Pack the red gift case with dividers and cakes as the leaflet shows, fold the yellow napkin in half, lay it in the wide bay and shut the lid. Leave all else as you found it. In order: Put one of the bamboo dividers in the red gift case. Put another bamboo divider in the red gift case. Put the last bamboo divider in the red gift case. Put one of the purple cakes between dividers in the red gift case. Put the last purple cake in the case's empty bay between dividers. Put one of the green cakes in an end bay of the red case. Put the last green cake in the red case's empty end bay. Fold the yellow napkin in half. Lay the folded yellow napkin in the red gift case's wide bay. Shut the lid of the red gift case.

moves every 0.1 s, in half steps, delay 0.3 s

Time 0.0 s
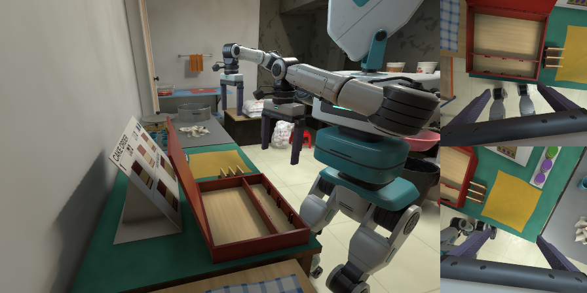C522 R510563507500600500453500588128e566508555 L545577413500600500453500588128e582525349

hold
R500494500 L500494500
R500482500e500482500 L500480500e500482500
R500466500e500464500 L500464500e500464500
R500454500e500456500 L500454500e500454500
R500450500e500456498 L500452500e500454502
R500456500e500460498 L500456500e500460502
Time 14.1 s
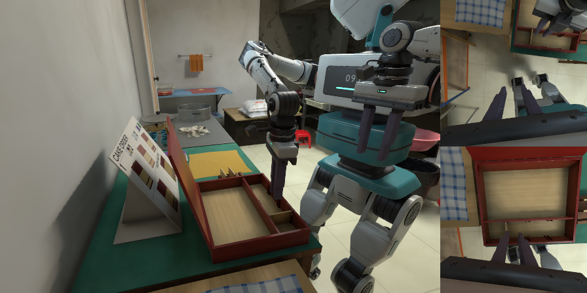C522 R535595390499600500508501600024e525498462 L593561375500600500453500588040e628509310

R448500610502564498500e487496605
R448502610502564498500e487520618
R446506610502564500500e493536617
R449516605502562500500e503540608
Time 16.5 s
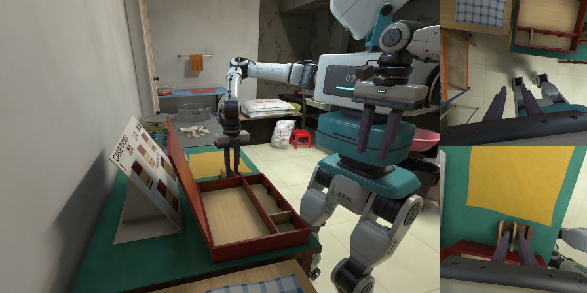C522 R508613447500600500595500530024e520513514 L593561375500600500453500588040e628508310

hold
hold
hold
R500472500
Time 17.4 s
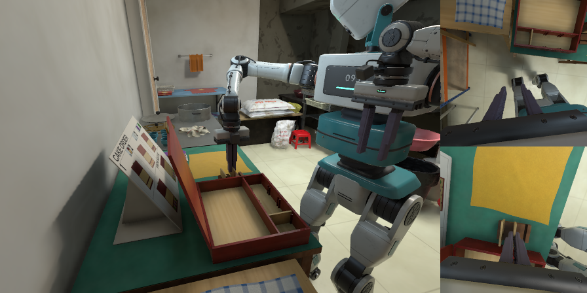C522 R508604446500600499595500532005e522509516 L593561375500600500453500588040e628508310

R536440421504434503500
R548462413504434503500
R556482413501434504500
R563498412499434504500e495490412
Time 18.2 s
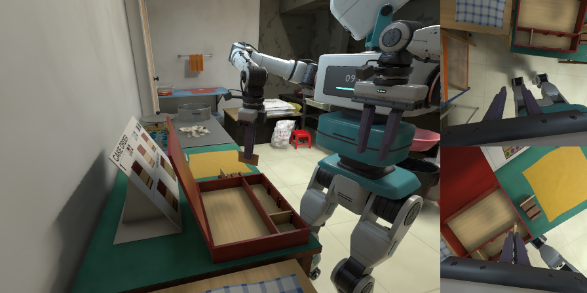C522 R524583417494600501535501594005e519499486 L593561375500600500453500588040e628508310

R523552449500454502500
R511544472500466502500
R504526489498482502500
hold
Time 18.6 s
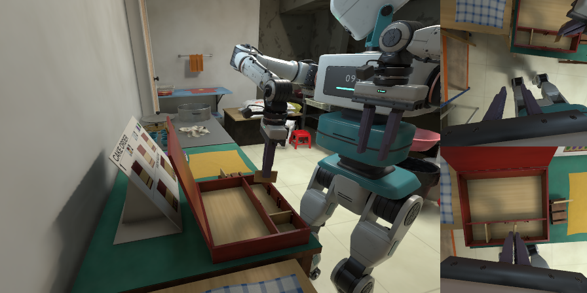C522 R534593400492600500489499599005e521505469 L593561375500600500453500588040e628509310

R500500500500500500500
hold
hold
R500510502
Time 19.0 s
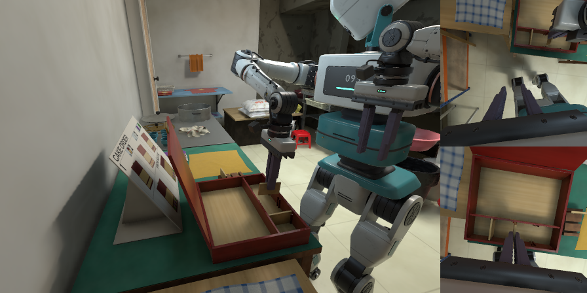C522 R535598397491600498477500597005e521507467 L593561375500600500453500588040e628509310

R502520502
R506522501
R508518501
R506516501
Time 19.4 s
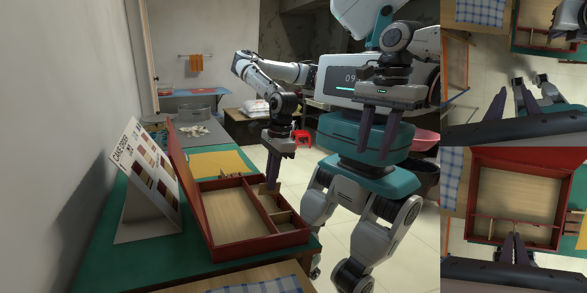C522 R535599397491600498477500597005e520509467 L593561375500600500453500588040e628509310

R502516500501500496500
R500524500501500492500
R498532500502500488500e498520498
R498534502502500488500
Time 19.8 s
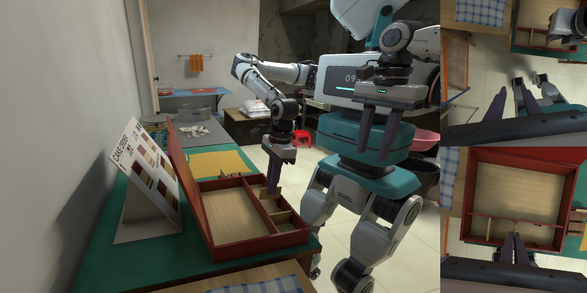C522 R536604397492600498477500597005e520511466 L593561375500600500453500588040e628509310

R498530500501500492500
R498522500
R500512500
R500506500
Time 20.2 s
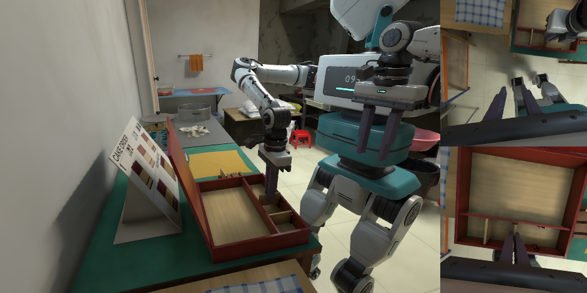C522 R536610397499600499477500597005e520516466 L593561375500600500453500588040e628509310

hold
hold
R500500500
hold
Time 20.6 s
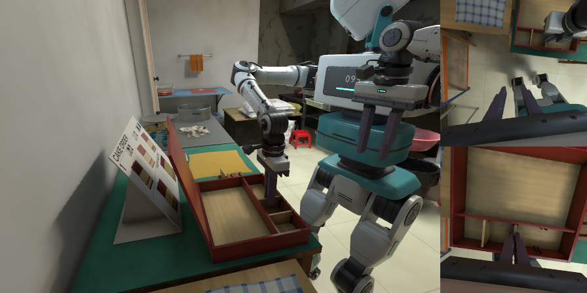C522 R536612397500600500477500597005e520517465 L593561375500600500453500588040e628509310

hold
hold
R500500500500500500519
hold
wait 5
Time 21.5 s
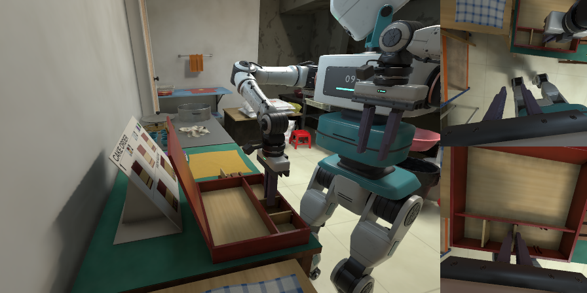C522 R536612397500600500477500597024e520517465 L593561375500600500453500588040e628509310

hold
R500474500
R498444502500502500500
R495424505500516500500
R489416516502534500500e502448525
R471420537502550500500
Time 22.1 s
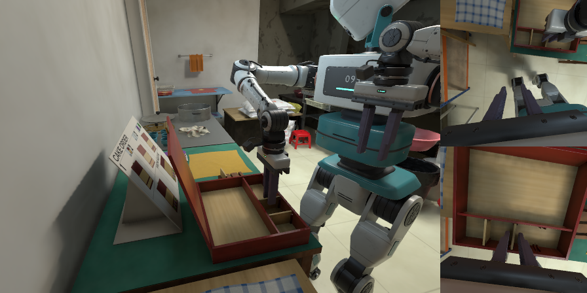C522 R535606397500600500478500597024e520514467 L593561375500600500453500588040e628509310

R453432559500562498500
R440458575500566498500
R434484584500564500500
R432500587500564500500e501494587
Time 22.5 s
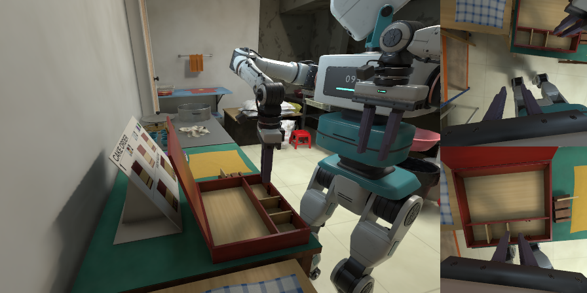C522 R529589405500600500514500599024e519504478 L593561375500600500453500588040e628509310

R429506589502564500500e505496584
R430516585502564500500e507508576
R434528584502564500500e508516570
R442544573500562500500e507522554
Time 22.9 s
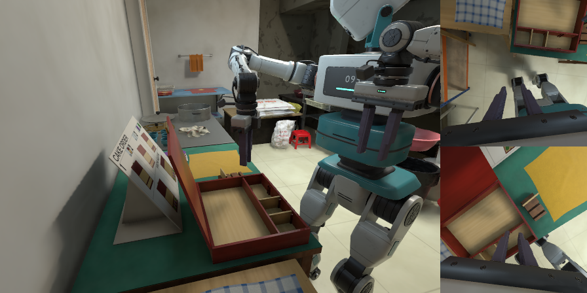C522 R514587425500600500560500580024e519502498 L593561375500600500453500588040e628509310

R453556559500556500500
R469556539502544500500
R482546521502532500500
R492526509500516502500
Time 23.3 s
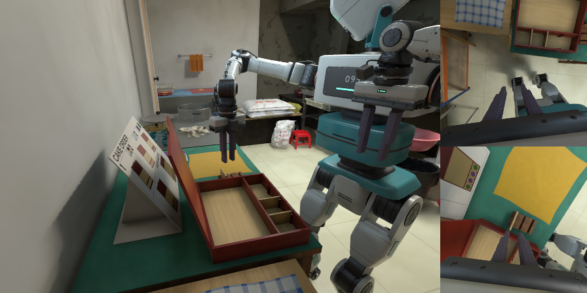C522 R502596441501600499590500544024e521507511 L593561375500600500453500588040e628509310

R498508502500504502500
hold
hold
R500520500
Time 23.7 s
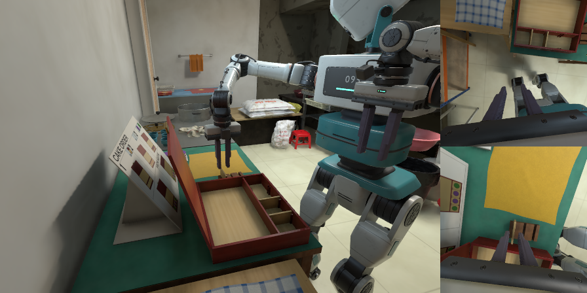C522 R499603444500600500596500530024e520510512 L593561375500600500453500588040e628509310

R500540498
R500546498
R500538500
R500522500
